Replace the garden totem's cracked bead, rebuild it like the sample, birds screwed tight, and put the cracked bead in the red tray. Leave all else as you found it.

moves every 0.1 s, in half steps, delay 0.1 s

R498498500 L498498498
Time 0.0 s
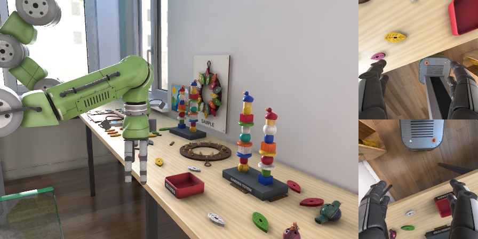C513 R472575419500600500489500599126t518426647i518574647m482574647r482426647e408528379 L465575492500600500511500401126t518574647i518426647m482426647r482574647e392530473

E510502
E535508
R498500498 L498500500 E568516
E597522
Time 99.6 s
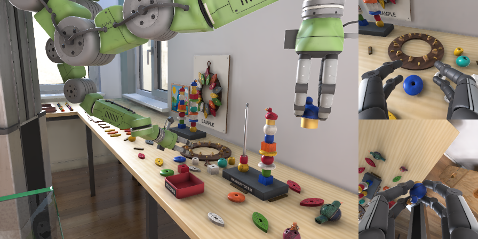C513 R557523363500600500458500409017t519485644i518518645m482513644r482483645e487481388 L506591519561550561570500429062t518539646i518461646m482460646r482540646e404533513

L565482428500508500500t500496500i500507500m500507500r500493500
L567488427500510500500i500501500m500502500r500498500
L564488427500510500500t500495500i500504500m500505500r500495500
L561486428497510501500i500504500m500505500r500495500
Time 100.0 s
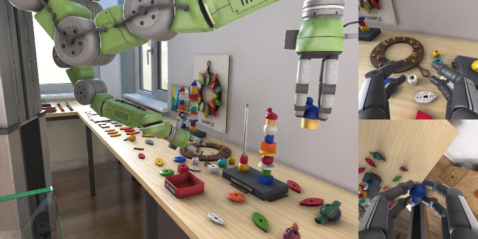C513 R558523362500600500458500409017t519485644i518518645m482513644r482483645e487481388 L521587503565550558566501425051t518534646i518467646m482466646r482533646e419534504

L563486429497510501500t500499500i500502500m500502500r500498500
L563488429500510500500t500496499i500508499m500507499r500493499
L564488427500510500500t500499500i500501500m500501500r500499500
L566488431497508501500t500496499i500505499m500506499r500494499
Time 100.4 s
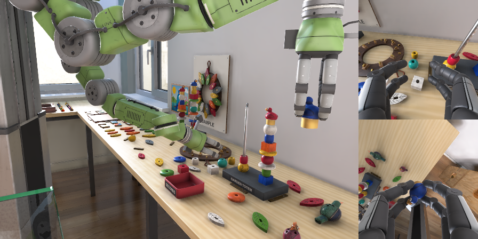C513 R557523362501600500458500409017t519485644i518518645m482513644r482483645e487481388 L535585487568550553561501421041t518529646i518472646m482472646r482528646e433531494

L574492444497508501500t500500501i500498501m500499501r500502501
L579496462498508499500
L571504495i500498501
L559512523t500498500i500502500m500503500r500497500
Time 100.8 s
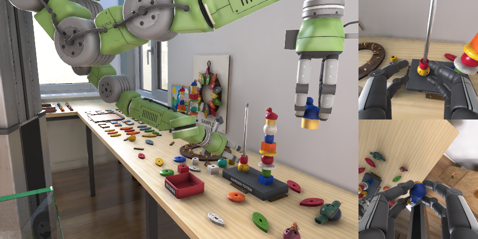C513 R558523362501600500458500409017t519485644i518518645m482513644r482483645e487481388 L552584476571550550557501418042t518529647i518471647m482472647r482529647e448526485

L540512530t500492500i500509500m500509500r500491500
L523506523t500487500i500512500m500513500r500487500
L508502513t500488500i500512500r500489500
L501498506t500497498i500504498m500505498r500495498
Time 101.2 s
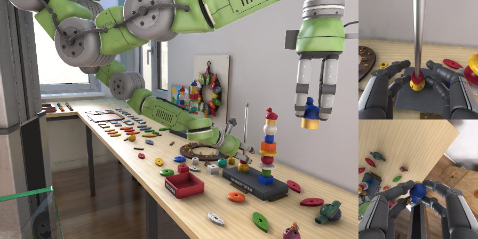C513 R558523363500600500458500409017t519485644i518518645m482513644r482483645e487481388 L560586480571550549557500418027t518521647i518478647m482479647r482522647e454525485

Lt500498498i500506497m500510496r500491496
Lt500497497i500508496m500513494r500487494
Li500507497m500513495
hold
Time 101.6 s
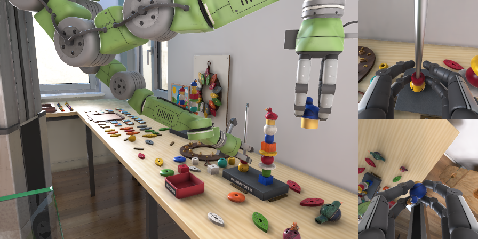C513 R558523362500600500458500409017t519485644i518518645m482513644r482483645e487481388 L561586480571550549557500418010t518514644i518489643m482480646r482520646e454525485

Li500501500r500488496
hold
hold
hold
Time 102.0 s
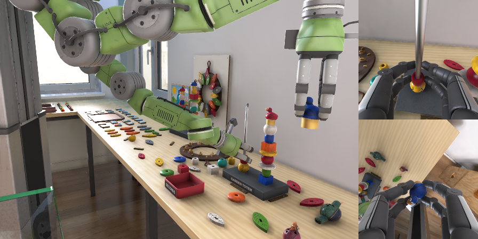C513 R558523362500600500458500409017t519485644i518518645m482513644r482483645e487481388 L561586480571550549557500418007t518513643i518491643m482480646r482519646e454525485

hold
L497482501
L496460502
L498432503
L498410503
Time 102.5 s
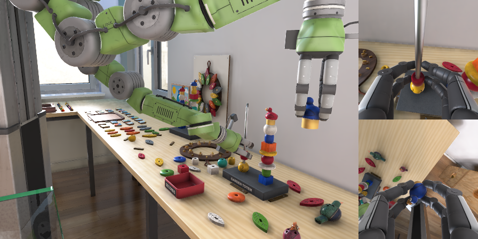C513 R558523362500600500458500409017t519485644i518518645m482513644r482483645e487481388 L561578480571550549557500418007t518513643i518491643m482480646r482519646e451524486

L499396502
L499392502
L499390502
L498390503
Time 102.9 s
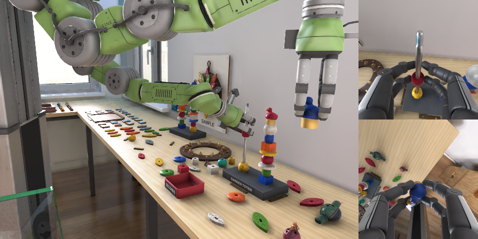C513 R558523362500600500458500409017t519485644i518518645m482513644r482483645e487481388 L561555480571550549556500417007t518513643i518491643m482480646r482519646e449519488

L498390503
L497390501
L491398492500500500500
L485420480500502500500
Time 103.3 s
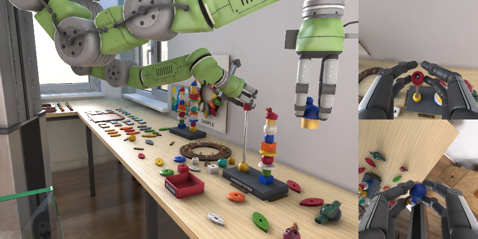C513 R558523362500600500458500409017t519485644i518518645m482513644r482483645e487481388 L560532480572550548556500417007t518513643i518491643m482480646r482519646e449512487

Ri500481491m500495499r500513495 L474482460500506500500
L465544445500508500500
L461576440500510500500
L462582443500510500500
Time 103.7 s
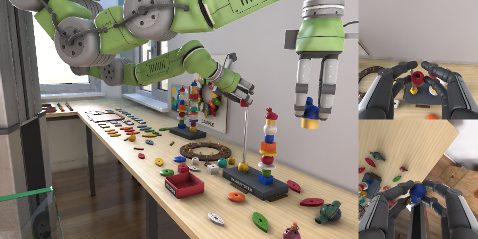C513 R558523362500600500458500409016t519485644i518518645m482513644r482483645e487481388 L555534470574550545552500415007t518513643i518491643m482480646r482519646e446513486

L463584444500510500500
L463582444500512500500
L463582444500514500500
L460582444498514499500
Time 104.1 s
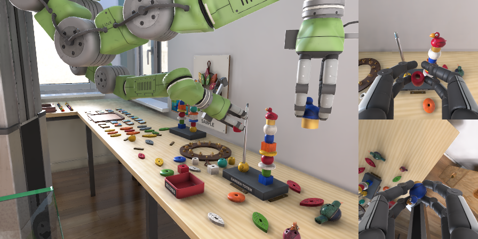C513 R558523362500600500458500409016t519485644i518518645m482512644r482483645e487481388 L547553457577550539545501411007t518513643i518491643m482480646r482519646e441520484

L462580443498512499500
L463580444500512500500
L465582448499512502500
L468586452499512502500
